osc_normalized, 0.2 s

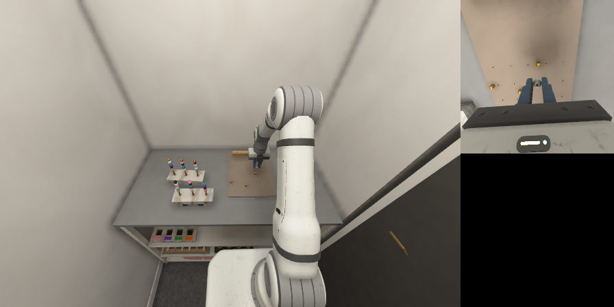R 596 -22 956, 1 0 -100, 0 -100 0, 17. Base. Camera 7 147 1617, 72 -2 -69, -3 -100 0

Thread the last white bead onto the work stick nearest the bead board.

[-0.125, 0.242, 0.103, 0.000, 0.000, 0.000, 0.71, 0.000, 0.000, 0.000]
